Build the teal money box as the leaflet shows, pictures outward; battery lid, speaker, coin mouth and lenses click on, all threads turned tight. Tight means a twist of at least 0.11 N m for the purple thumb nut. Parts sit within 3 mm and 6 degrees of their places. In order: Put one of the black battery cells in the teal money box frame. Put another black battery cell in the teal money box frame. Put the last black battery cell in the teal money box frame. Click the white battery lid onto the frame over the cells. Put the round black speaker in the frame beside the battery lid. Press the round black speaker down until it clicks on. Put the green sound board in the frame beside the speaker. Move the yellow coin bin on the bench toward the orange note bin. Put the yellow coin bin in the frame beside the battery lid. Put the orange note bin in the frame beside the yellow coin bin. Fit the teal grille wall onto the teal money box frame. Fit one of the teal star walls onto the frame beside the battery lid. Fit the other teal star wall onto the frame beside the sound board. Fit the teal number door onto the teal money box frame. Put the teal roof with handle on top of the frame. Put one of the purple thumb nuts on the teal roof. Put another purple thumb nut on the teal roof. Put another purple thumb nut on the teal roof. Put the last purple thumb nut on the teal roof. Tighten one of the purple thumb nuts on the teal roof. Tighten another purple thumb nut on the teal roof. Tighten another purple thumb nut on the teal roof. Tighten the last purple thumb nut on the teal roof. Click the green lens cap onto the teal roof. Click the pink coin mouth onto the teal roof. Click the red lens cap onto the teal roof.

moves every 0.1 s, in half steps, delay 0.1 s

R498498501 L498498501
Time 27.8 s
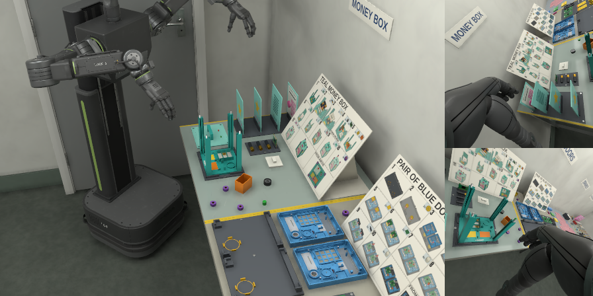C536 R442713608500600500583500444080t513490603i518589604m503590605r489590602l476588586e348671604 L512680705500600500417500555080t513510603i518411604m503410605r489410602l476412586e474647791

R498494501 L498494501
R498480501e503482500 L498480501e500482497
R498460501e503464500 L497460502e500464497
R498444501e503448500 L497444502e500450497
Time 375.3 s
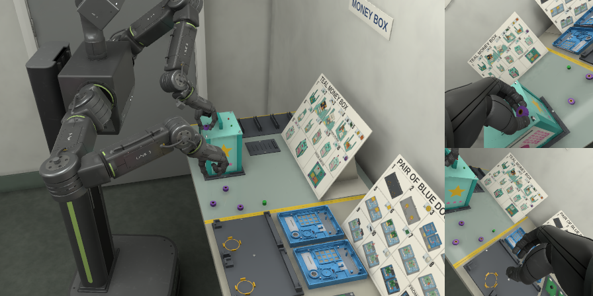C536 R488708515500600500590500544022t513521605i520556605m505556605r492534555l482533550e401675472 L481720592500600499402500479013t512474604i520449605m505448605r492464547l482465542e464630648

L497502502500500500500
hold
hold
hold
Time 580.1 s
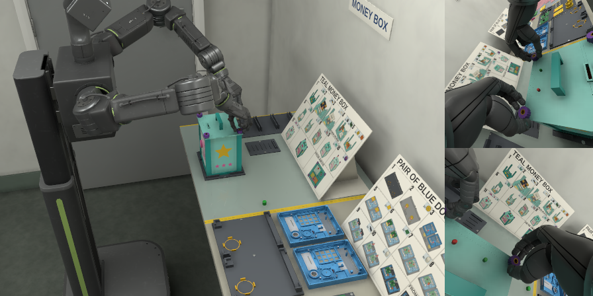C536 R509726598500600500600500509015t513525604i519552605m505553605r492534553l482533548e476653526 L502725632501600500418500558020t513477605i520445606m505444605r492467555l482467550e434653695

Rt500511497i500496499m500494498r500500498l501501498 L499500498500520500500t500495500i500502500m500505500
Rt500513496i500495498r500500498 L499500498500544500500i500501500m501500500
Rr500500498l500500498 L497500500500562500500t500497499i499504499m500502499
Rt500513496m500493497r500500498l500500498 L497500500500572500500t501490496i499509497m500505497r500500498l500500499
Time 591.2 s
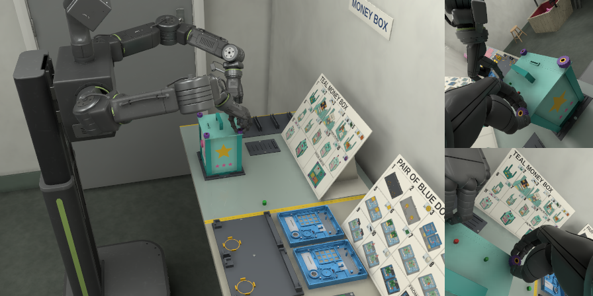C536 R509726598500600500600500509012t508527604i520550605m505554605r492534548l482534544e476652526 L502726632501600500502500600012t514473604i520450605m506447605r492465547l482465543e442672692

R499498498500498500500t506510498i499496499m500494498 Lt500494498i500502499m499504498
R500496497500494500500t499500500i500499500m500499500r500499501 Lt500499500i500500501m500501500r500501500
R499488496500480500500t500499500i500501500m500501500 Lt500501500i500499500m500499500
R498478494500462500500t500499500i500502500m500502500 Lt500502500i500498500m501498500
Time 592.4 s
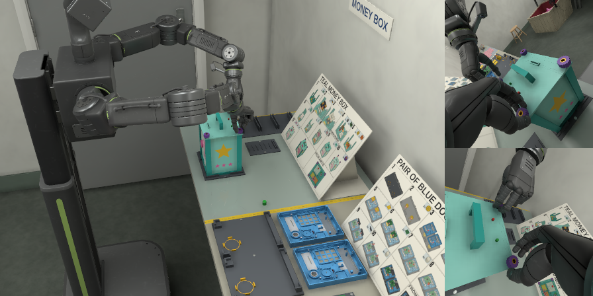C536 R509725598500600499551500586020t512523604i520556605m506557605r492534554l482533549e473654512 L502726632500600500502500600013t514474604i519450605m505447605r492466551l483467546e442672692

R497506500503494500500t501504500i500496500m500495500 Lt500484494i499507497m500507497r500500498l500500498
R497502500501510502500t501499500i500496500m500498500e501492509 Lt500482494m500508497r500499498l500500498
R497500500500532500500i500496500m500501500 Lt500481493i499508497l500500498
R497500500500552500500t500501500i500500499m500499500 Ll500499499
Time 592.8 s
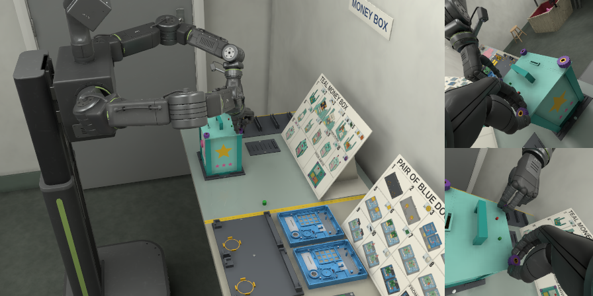C536 R509726598500600500553500585017t512524604i520552605m506554605r492534556l482533550e473654513 L502726632500600500502500600012t514474604i520451605m506447605r492466548l482467544e442672692

R497500500500568500500t501509498i499497499m499495499r500500499l500500499 Lr499499499
R499500498500574500500t501516495i499494498m499491497r500500497l500500498
R500498500500576500500t502519493i499491497m499489495l501500498 Lt499488496i499504498m499506497l500499499
R500498500502576499500t502512496i499495498m500492496l501500498 Lr500499499
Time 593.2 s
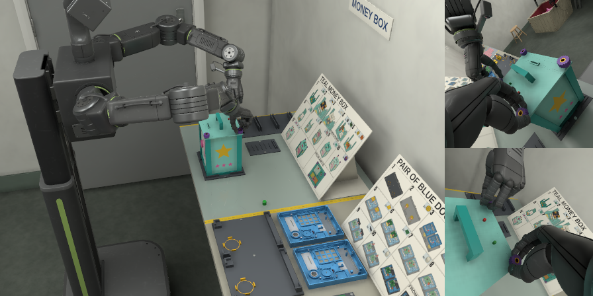C536 R509726598500600500582501557013t512527604i520551605m505554606r492534553l482533548e474653516 L502726632501600500502500600012t514473604i520451605m505447605r491465548l482466543e442672692

R500498500502578499500i499496499r500500498l501501498e514498551
R502498499500574497500m500492497r500500498 Lt500488496i499505499m500506498
R500498497499560498500t505513496r500500498l500500498
R499498498499542498500t507515495i499495498m499491497r500500498l500500498 Lt500487496i499506499m500507498
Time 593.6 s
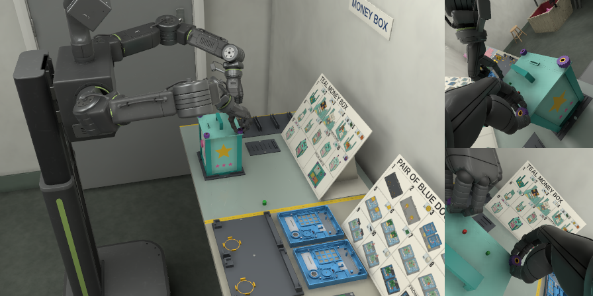C536 R509726598500600500598500519013t509527604i520550605m506553605r492534551l482534546e476653524 L502726632501600500502500600012t514473604i520450605m505447605r492464547l482465543e442672692

R499498498500524500500t508517494i498494497m499491496r500500498 Lt500488496
Rt509518494i498493498m499490496r500500498l500500498
Rr500501498 Li499505498m500506497
R499498498500502500500t510518494l500501498
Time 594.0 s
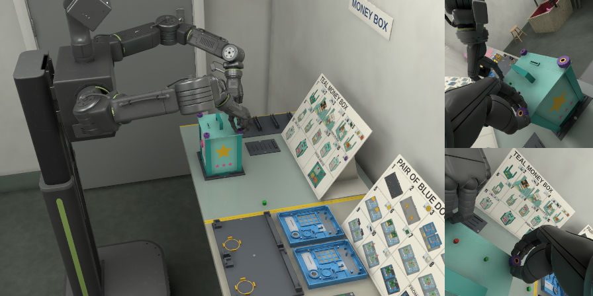C536 R509726598500600500600500509012t508527604i520550605m505553605r492534548l482534544e476653526 L502726632501600500502500600012t514474604i520451605m505447605r492464547l482465542e442672692

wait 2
R498498497500494500500t506509498i499497499m500495498 L499498498500494500500t500494498i499502499m500503499
R498498497500488500500t500501500i500501500m500499500l500499501 L498498497500488500500t499500500i500500501m500500501
R499498496500484500500t500499500m500501500 L498498497500484500500t500501500i500499500m500499500
R498496494500486500500t500499500i500502500m500502500 L499496498500484500500t500501500i500499500m500498500
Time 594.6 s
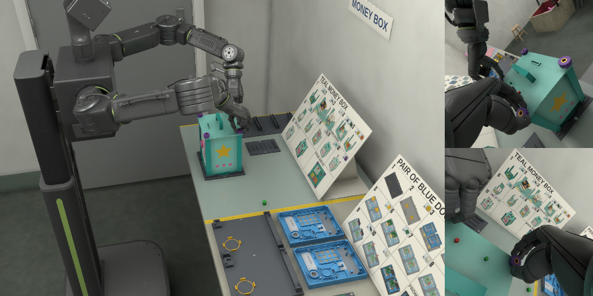C536 R509726598500600500599500513014t507526604i520551605m505554605r492535548l482534543e476653525 L502726632500600500498500600014t514475604i520450605m505446605r492464547l482465542e441671693

R498486494t501498500i500502500m500502500 L497486500t500501499i500498499m500498499
R498472497t501498500i500503500m500503500 L497472500t500502500i500497500m500497500
R498464497500498500500t502494500i500508500m500506500r500500502l500500501 L497464500t500507500i500490500m500494500r500501503l500501503
R497466500t503494500m500505500r500501504l500500503e493480497 L497466500t499506500i500491500m500495500
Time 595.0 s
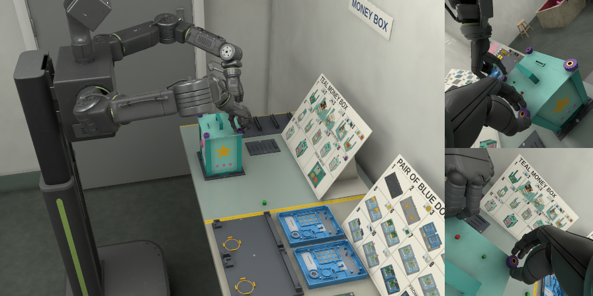C536 R509723598500600500598500518019t508523604i520554605m505557605r492535548l482534544e475651523 L502723632500600500492500600019t514477604i520447605m505444605r492464547l482465543e440670694

R497476500t503495500i500505500m500503500r500499505e495484503 L497476500t499504500i500494500m500497500r500501506l500502505
Rt503498500r500499502l501499505 Lr500501504l500501503
Rr500500502 Lr500500503
Rr500500502 Lr500500502l501500501
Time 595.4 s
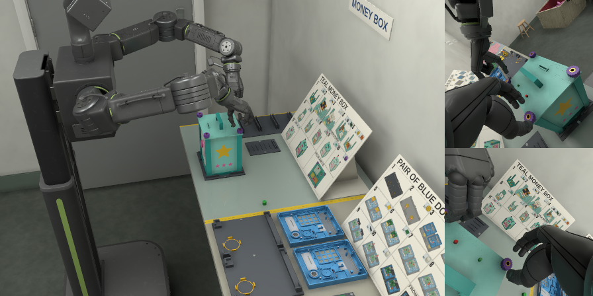C536 R509720598500600500598500519030t512518604i520560605m505561605r492534552l482533548e474649523 L502720632500600500492500600030t513482604i520440605m505440605r492466553l482467547e440668694

Ll501500501
Lr500500502l501500501
Rr500500501 Ll500500501
Ll500500502
R499500498 Lr500501501
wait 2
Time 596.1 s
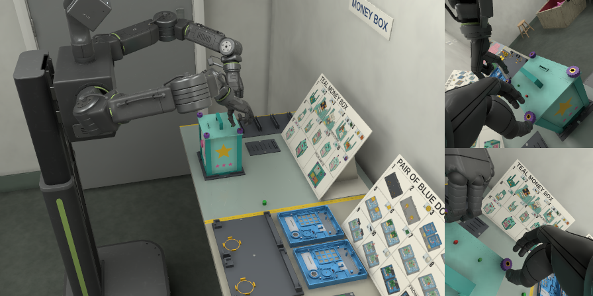C536 R510720598500600500598500519030t512518604i520560605m505561605r492534555l482533550e474649523 L502720632500600500492500600030t513482604i520440605m505440605r492466556l482467550e440668694

Rt500499501i499502501
R497500500t500493502i498509502m500492495
Rt500483501i496519501m499479480
Rt500476499i494524498m500478468
Rt501478498i495520497m499486467
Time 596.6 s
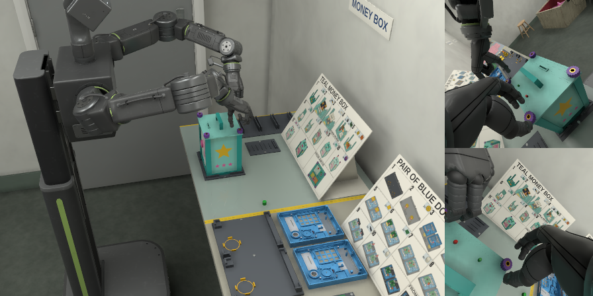C536 R509720598500600500598500518043t512504606i517578607m504542587r492534555l482533550e474649523 L502720632500600500492500600030t513482604i520440605m505440605r492466556l482467550e440668694

Ri498512497m500495476
Ri498504499m501498490
Rm501499495
Rm501500497
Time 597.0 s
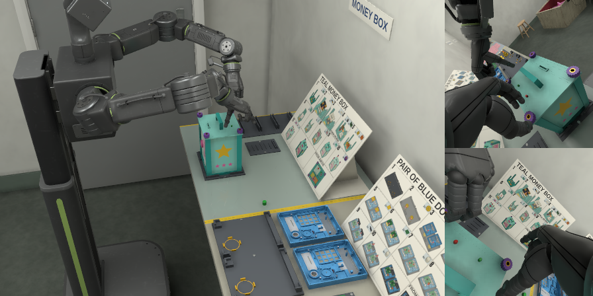C536 R509720598500600500598500519060t513490603i513589604m505536564r492534555l482533550e474649523 L502720632500600500492500600030t513482604i520440605m505440605r492466556l482467550e440668694

hold
R502508489500496500500t500509501i500495501m500500499 L491494509500494500500
R511522470500490500500t500515501i500490501 L481488528500482500500
R522544448500484500500t500515501i500488501 L466482548500470500500e448478548
R531560429500476500500t500512500i500490500 L455478565500462500500
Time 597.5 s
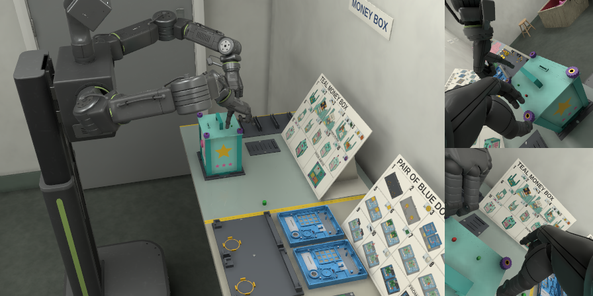C536 R511722595500600500598500522046t513500605i513581606m505537563r492534555l482533550e474651519 L500719634500600500486500599030t513482604i520440605m505440605r492466556l482467550e436667698

R538572415502472499500t500512500i500490500 L448476573500458500500
R541580408502470499500t500513500i500489500e482566418 L448476575500456500500
R543582404500470500500t500512500i500489500e479568424 L449476577500454500500
R543584404500468500500i500490500e475572430 L449476577500454500500
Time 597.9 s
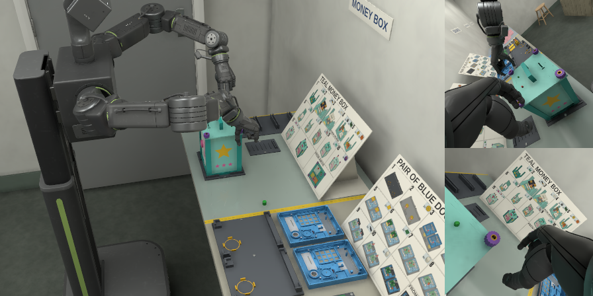C536 R517734582500600500593500537025t513515605i513568606m505537563r492534555l482533550e471661506 L492715646501600500463500593030t513482604i520440605m505440605r492466556l482467550e421663709

R543584404499468498500t500499500i500497500e475564444 L447476578500454500500
R543582404500468497500t500506498i501491498m500500499r500500499l500500499e477562453 L447474578500454500500
R543580404500470497500t500502500i500496500m499500500r500500501l500500501e480556465 L447474578500456503500
R542578407500470500500t500507499i500492499m500500499r499500500l500501500e488548479 L449474577500456503500
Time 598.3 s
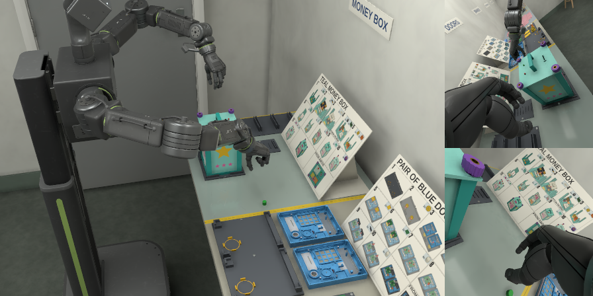C536 R525748566499600500585500553015t513520604i513559605m505537562r492534555l482533549e467672497 L484711660501600500439501580030t513482604i520440605m505440605r492466556l482467550e404663716

R538570418499472498500t499499501i499501501m500500501r500500501l500500501 L448476575500456503500
R532556434500478497500t500504499i500495499m501500500 L449476577500454500500
R522536455500486497500t499498500i499502500m500500501 L447476578500454500500
R512518475500492497500t500498500 L447476578500454500500
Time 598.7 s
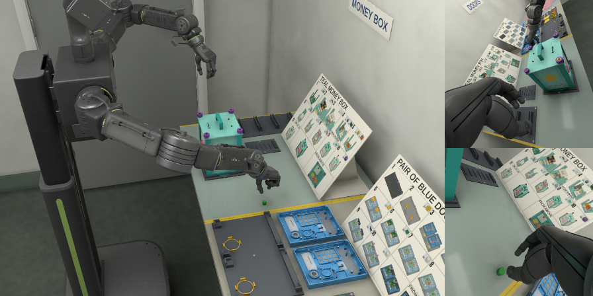C536 R531760553499600500576500565010t513523604i513555605m506536562r492534555l482533550e466677495 L476707673501600500421501561030t513482604i520440605m505440605r492466556l482467550e388666720

L447476578501454502500
L449478577501454502500
Ri500501500 L455492568501460502500
L468512549500472500500
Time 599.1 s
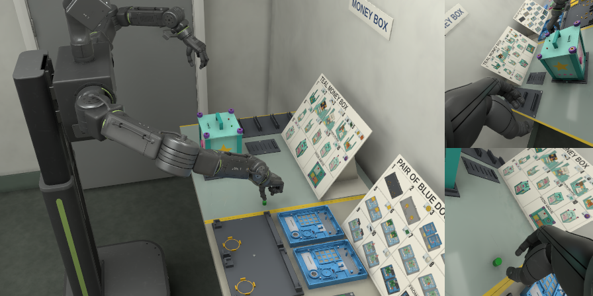C536 R532761551500600500574500567013t513521604i512557605m505537563r492534555l482533550e466678495 L467704686501600500407501538030t513482604i520440605m505440605r492466556l482467550e375672720

L481522528500484500500
L489518512
hold
L497502500
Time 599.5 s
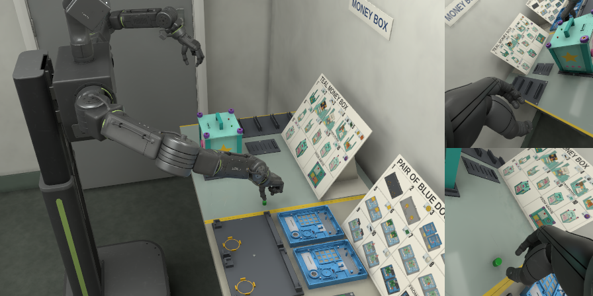C536 R532761551500600500574500567014t513521604i513558605m505537563r492534555l482533550e466678495 L464707691501600500404501529030t513482604i520440605m505440605r492466556l482467550e371674720

hold
hold
R490512507
R483526514
R480536517e503522508
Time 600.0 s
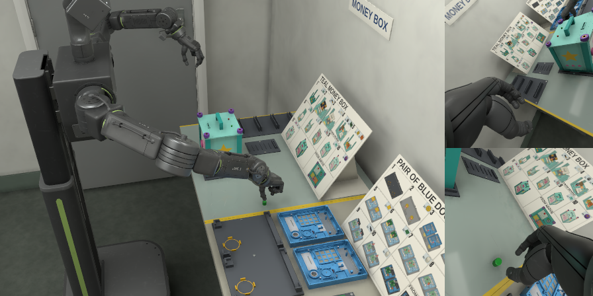C536 R532762551500600500574500567014t513521604i513558605m505537563r492534555l482533550e466679496 L464707691500600500404500529030t513482604i520440605m505440605r492466556l482467550e371674720

R485536513498500501500e505524511
R490534507e505528511
R494530502e505520511
R496520501
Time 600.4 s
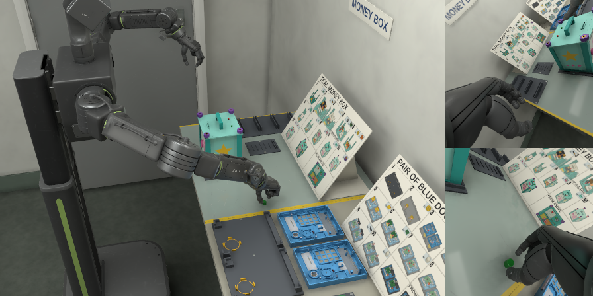C536 R529769554500600500574501567014t513521604i513558605m505537563r492534555l482533550e467683497 L464707691500600500404500529030t513482604i520440605m505440605r492466556l482467550e371674720

hold
hold
hold
Rt500503500i500498500
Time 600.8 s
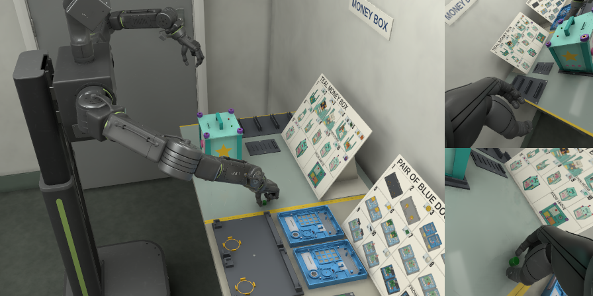C536 R529771554500600500574501567013t513521604i513557605m505537563r492534555l482533550e467683498 L464707691500600500404500529030t513482604i520440605m505440605r492466556l482467550e371674720

Rt500505500i500496500
hold
Rt500504500i500496500
Rt500504500i500496500
Ri501496500
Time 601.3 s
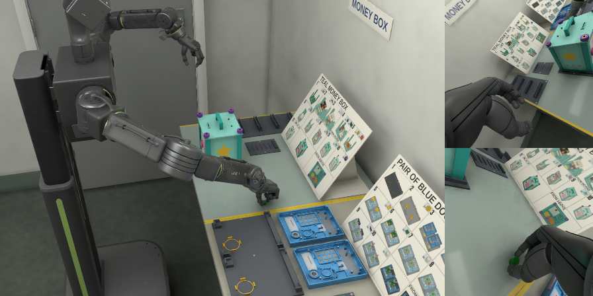C536 R529771554500600500574501567005t513526604i513553605m505536563r492534555l482533550e467683498 L464707691500600500404500529030t513482604i520440605m505440605r492466556l482467550e371674720

Rt500504500i501496500
Rt499500500i500499500
Rt500505498i500495498m500500499r500500499l500500499
Rt501509497i501491497m500500497r500500497l500500498
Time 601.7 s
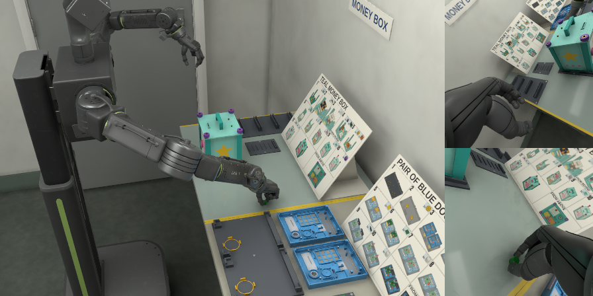C536 R529770554500600500574501567004t512527605i513551605m505536563r492534555l482533550e467683498 L464707691500600500404500529030t513482604i520440605m505440605r492466556l482467550e371674720

Rt502512496i502489496l501500498
Rm500500497l501500498
Rm500500497r500500498l501500498
Rr500500498
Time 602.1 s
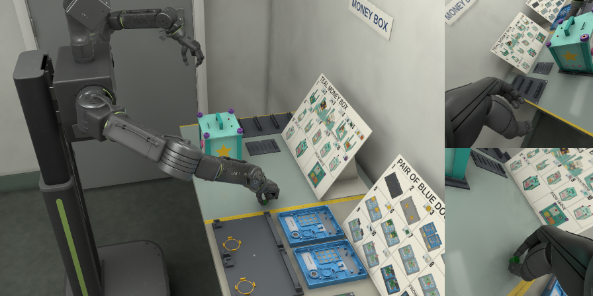C536 R529771554500600499574501567002t513529604i514550605m505537558r492534552l483533547e467683498 L464707691500600500404500529030t513482604i520440605m505440605r492466556l482467550e371674720

Rm500500497r500500498l500500498
Rr500500498l500500498
hold
R499488498m500500498r499500498l500500498
R499468498
R499438498
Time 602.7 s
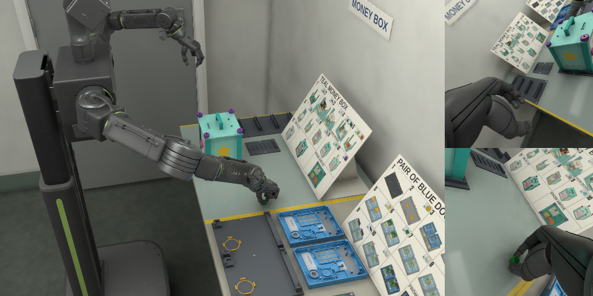C536 R529769554500600499574501567002t513529604i514550605m505537555r492534549l482533544e467683497 L464707691500600500404500529030t513482604i520440605m505440605r492466556l482467550e371674720

R497408500m500500498r500501499l500501499
R497384500
R496370501e479444470 Le504498499
R491366511500496500500e482446478
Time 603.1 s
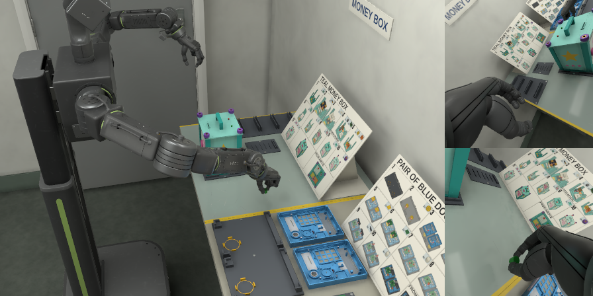C536 R529752554500600500574500567002t513529604i514550605m505537553r492534548l482534544e464675492 L464707691500600500404500529030t513482604i520440605m505440605r492466556l482467550e371674720

R484368526500492500500m500501499r500501499l500501499e484444484
R474380547500486500500
R462394571500480500500
R452416592501474502500
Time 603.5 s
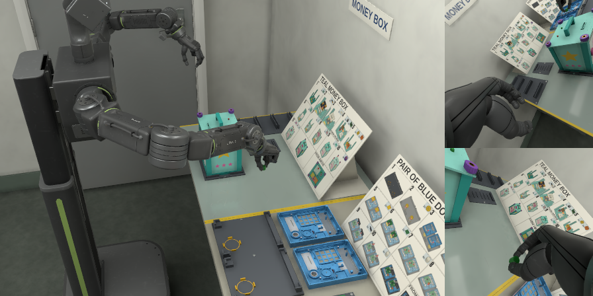C536 R526731560501600499570500572002t513529604i514550605m505538553r492535547l482535543e462667490 L464707691500600500404500529030t513482604i520440605m505440605r492466556l482467550e371674720

R444438605501470502500
R441454614501468502500e533472550
R439464618500468500500
R437470620500468500500
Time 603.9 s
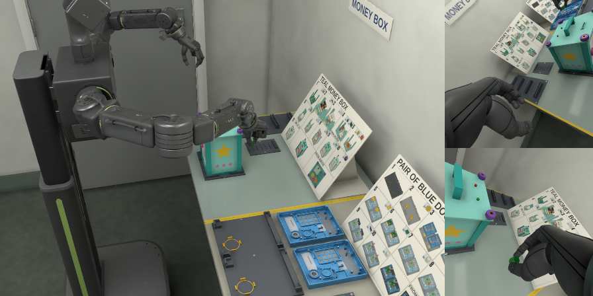C536 R517722579500600499556500583002t513529604i514550605m505538553r492535547l482535543e466662497 L464707691500600500404500529030t513482604i520440605m505440605r492466556l482467550e371674720

R437472620500466500500
R439474618500466500500
R439476616500466500500e535486578
R447490598501472502500e530488574
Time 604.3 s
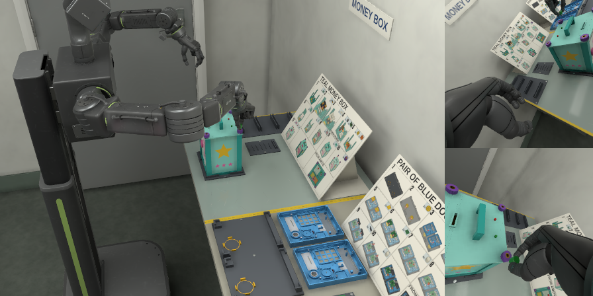C536 R507718599500600499539501592002t513529604i514550605m505538553r492535547l482535543e473659509 L464707691500600500404500529030t513482604i520440605m505440605r492466556l482467550e371674720

R460512569503480500500
R476524539
hold
R495508503500498500500
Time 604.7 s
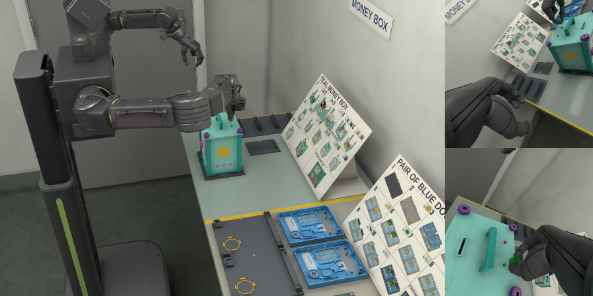C536 R502720608500600499531500595002t513529604i514550605m505538553r492535547l482535543e475659516 L464707691500600500404500529030t513482604i520440605m505440605r492466556l482467550e371674720

hold
R499500498
Rt503511497r500501500
R499502496
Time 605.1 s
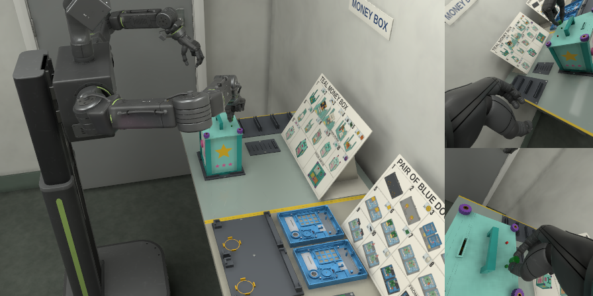C536 R502721609500600499530501595002t513529604i514550605m505538553r492535547l482535543e476660517 L464707691500600500404501529030t513482604i520440605m505440605r492466556l482467550e371674720

R499510496
R501520494
R501524494
R501524494
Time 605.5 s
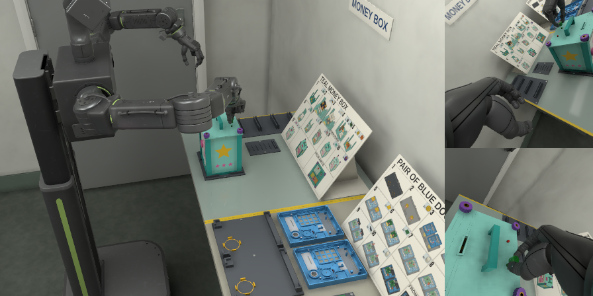C536 R503724608500600499530501595002t515529604i514550605m505538553r492536547l482535543e476661517 L464707691500600500404500529030t513482604i520440605m505440605r492466556l482467550e371674720

R499520496
R499518498
hold
Rt500511496
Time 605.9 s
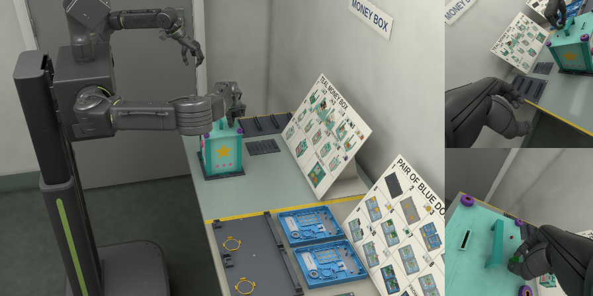C536 R503727608500600499530501595002t515529604i514550605m505538553r492536547l482535543e476663517 L464707691500600500404500529030t513482604i520440605m505440605r492466556l482467550e371674720

hold
hold
Rt500506499i500495499
Rt501500500i500501500
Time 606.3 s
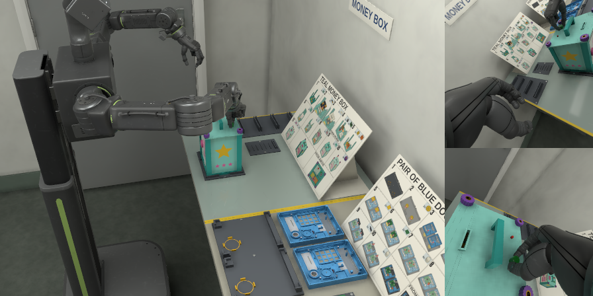C536 R503727608500600499530501595003t514528604i514550605m505538553r492536547l482535543e476663517 L464707691500600500404501529030t513482604i520440605m505440605r492466556l482467550e371674720

Rt501499500
Rt500499500i500502500
Rt500498500i500502500
Rt500498500i500503500
Rt500497500i500503500
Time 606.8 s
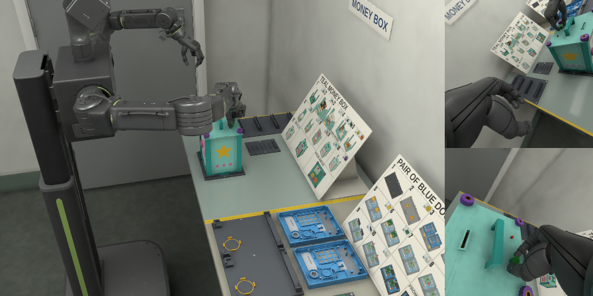C536 R503727608500600499530501595006t514526604i513552605m505538552r492536547l482535543e476663517 L464707691500600500404500529030t513482604i520440605m505440605r492466556l482467550e371674720

Ri500503500
R498494497i500503500
R498482497
R499470498t500498500m500500501r500500501l500500501
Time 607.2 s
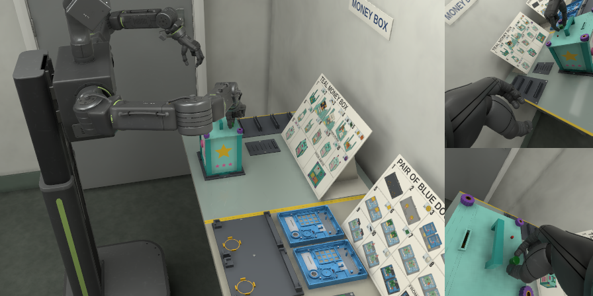C536 R503726608500600499530501595010t514524604i514555605m505538552r492536547l482535543e476662517 L464707691500600500404500529030t513482604i520440605m505440605r492466556l482467550e371674720

R497466500t499499500i499500501m500499505r500498503l500500502
R497472500r500499503l500499503
Rm500500505r500498505l501498505
Rt499500500m500500502l500499503
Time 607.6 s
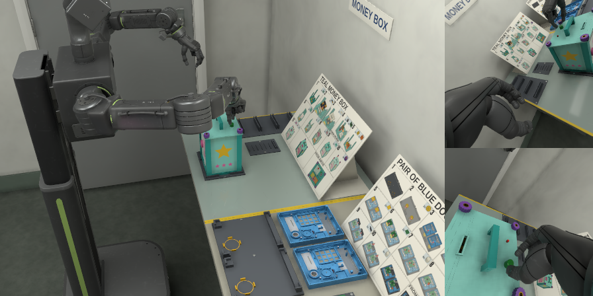C536 R503722608500600499530501595010t514523604i513556606m505537557r492535551l482534546e476661517 L464707691500600500404501529030t513482604i520440605m505440605r492466556l482467550e371674720

Rm500500502r500500503l500500503
Rt499505500i500494500m500500504r500500503l500500503
hold
Ri501493500
Rt500504500i501493500
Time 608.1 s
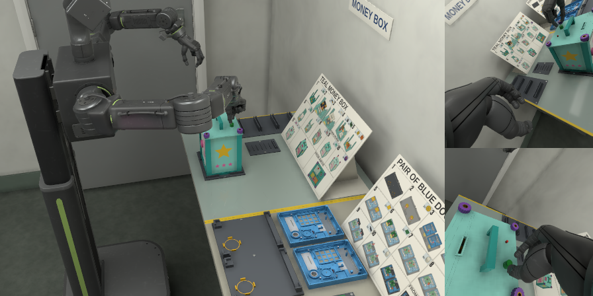C536 R503721608500600499530501595004t513527604i513551606m506537561r492534555l482533550e476661516 L464707691500600500404500529030t513482604i520440605m505440605r492466556l482467550e371674720

Rt500504500i501494500
Rt500504500i501493499
Rt500504500
Rt500504500
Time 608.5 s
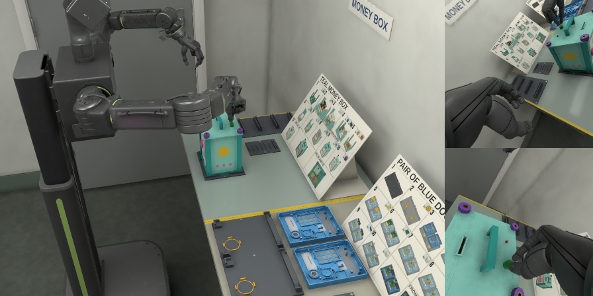C536 R503721608500600499530501595000t513531604i514544606m506537562r492534555l482533550e476661516 L464707691500600500404500529030t513482604i520440605m505440605r492466556l482467550e371674720

Rt500505500
Rt500503500
Rt500506498i501494498r500500499l500500499
Rm500500498r500500498l500500498
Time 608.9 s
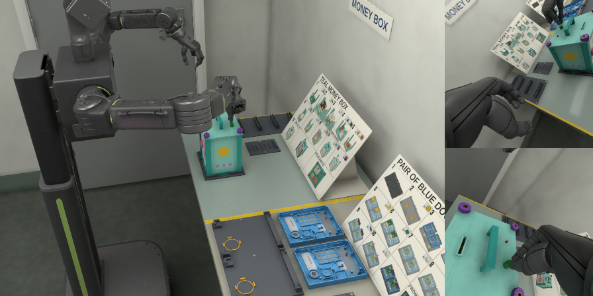C536 R503721608500600499530501595000t512534605i514543605m506537562r492534554l482533549e476661516 L464707691500600500404500529030t513482604i520440605m505440605r492466556l482467550e371674720

Rm500500497r500500497
Rl501500498
Rm500500497r500500498l501500498
R499508498r500501498
R500518497
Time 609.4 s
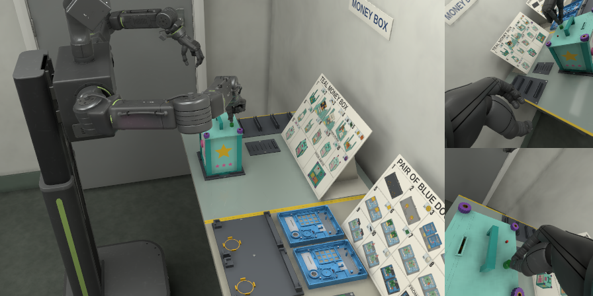C536 R503722608500600499530501595000t512534604i514542605m506537558r492534552l482533547e476661517 L464707691500600500404500529030t513482604i520440605m505440605r492466556l482467550e371674720

R500524497t501504498i501495498l500501499
R499524498
R498524497t501506498i501493498e502508503
R498530497t501510497i501490496m500500499e502508503
